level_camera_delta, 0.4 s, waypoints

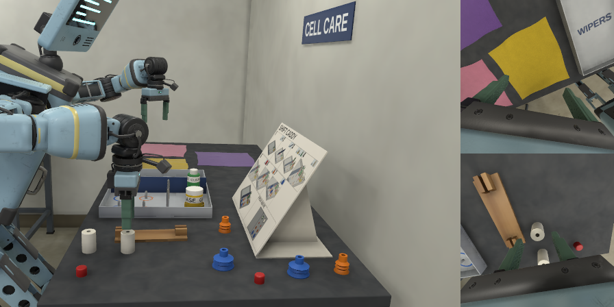R -219 378 916, 0 100 0, 13 0 -99, 57. L -291 255 1677, 0 100 -1, -55 -1 -84, 110. Base. Camera 462, 1 22 97, 100 -5 0

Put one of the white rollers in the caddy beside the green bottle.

R500509501500500500500 L500500500
